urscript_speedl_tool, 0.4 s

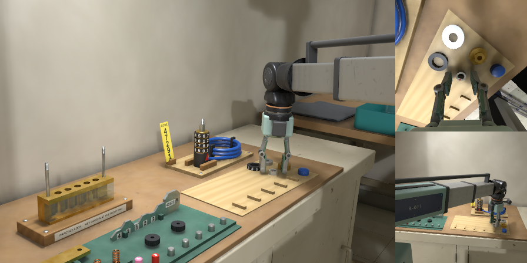R 207 389 1103, 0 100 0, 100 0 -5, 40. Base. Camera 412, 1 27 96, 100 -4 0

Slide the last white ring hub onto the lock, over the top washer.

speedl(in_tool([0.000, 0.000, 0.000, 0.00, 0.00, 0.00]), a=5)
rq_move(221)
set_base([0.000, 0.000, 0.000])
